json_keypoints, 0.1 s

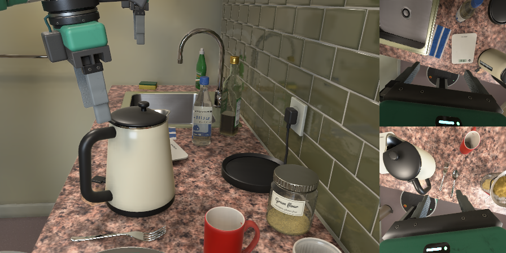R 472 -360 256, 14 6 -99, 30 -95 -1, 65. L 569 104 308, 0 0 -100, 0 -100 0, 110. Camera 509 -831 403, 21 91 -36, 98 -21 3
{"right": {"points": [456.1, -367.0, 374.3, 459.7, -319.5, 256.3, 485.3, -400.5, 255.0]}, "left": {"points": [569.1, 104.0, 427.9, 568.8, 39.2, 307.7, 568.6, 169.2, 308.0]}}

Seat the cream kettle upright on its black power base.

{"right": {"points": [441.0, -323.1, 356.1, 445.3, -273.4, 239.0, 479.3, -351.3, 238.0]}, "left": {"points": [568.8, 104.0, 427.9, 568.7, 39.1, 307.8, 568.4, 169.1, 307.9]}}
